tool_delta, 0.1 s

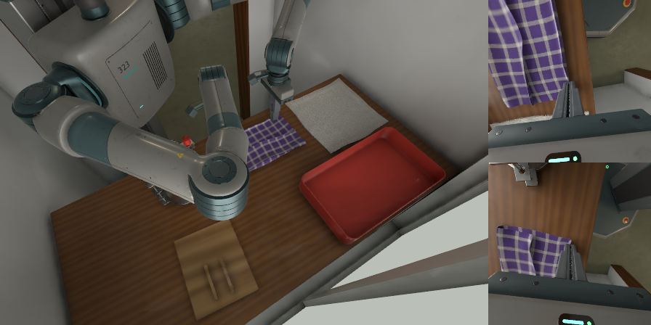R -100 713 528, -1 100 -2, -48 1 88, 2. L 89 714 634, 1 100 -1, -48 2 88, 2. Base. Camera 1527, -3 86 52, 100 3 0

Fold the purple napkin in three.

R501495504500501500499 L499498504500501500499 B500500500
